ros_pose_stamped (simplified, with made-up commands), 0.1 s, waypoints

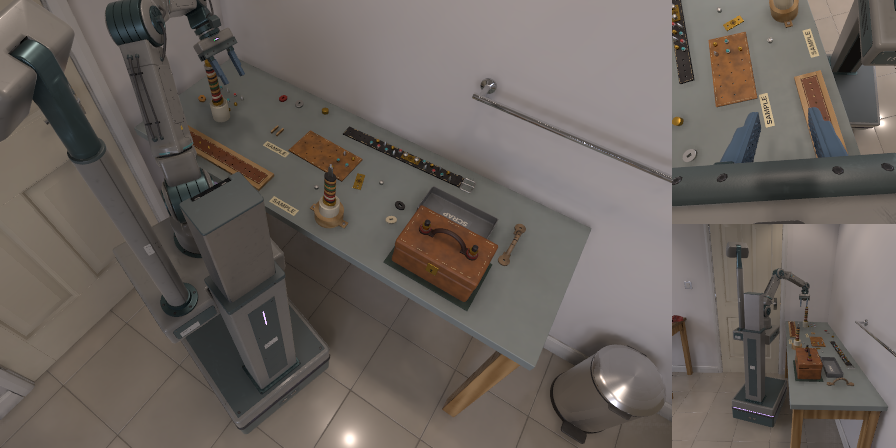R 372 -318 288, -62 -7 -78, -11 99 -1, 49. Base. Camera -650 170 1118, 42 -38 -82, -64 -77 3
pose: {position: {x: 0.3725, y: -0.3180, z: 0.2880}, orientation: {x: 0.050, y: -0.942, z: 0.022, w: 0.330}}
gripper: {position: 0.0486}
base: {forward: 0.0000, left: 0.0000, turn_left: 0.000}

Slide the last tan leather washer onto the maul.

pose: {position: {x: 0.4040, y: -0.3139, z: 0.2869}, orientation: {x: 0.132, y: -0.935, z: 0.051, w: 0.327}}
base: {forward: -0.0002, left: 0.0000, turn_left: 0.000}
